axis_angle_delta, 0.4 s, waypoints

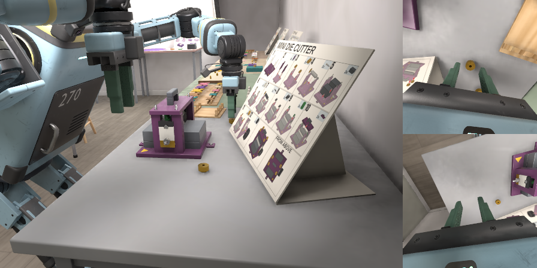R 369 -284 187, 0 -1 -100, 1 100 -1, 37. L 526 194 41, 0 1 -100, 1 100 1, 45. Base. Camera 607 -793 311, -18 93 -33, 98 17 -4

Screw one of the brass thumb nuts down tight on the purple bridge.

right position: 0.0 0.0 0.0
left position: 0.0 0.2 -2.3; rotation: 0.32 0.75 0.58 0.1
